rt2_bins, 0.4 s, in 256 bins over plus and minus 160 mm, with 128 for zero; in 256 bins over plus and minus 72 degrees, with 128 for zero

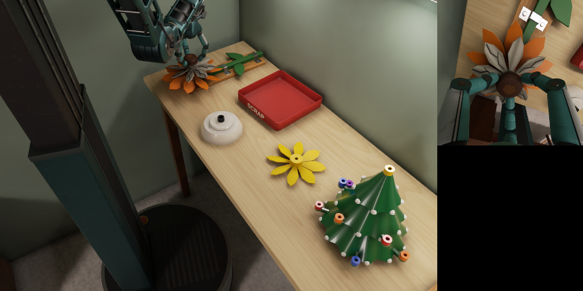R 246 388 121, 0 -1 -100, 21 -98 1, 49, tips 0 -33 152, 27 15 152, -29 17 153. Base. Camera 138 -679 805, 11 67 -73, 97 -23 -6

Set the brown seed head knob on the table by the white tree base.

0 128 129 129 128 128 149 204 128 136 126 118 123 124 138 122 124 128 128 128
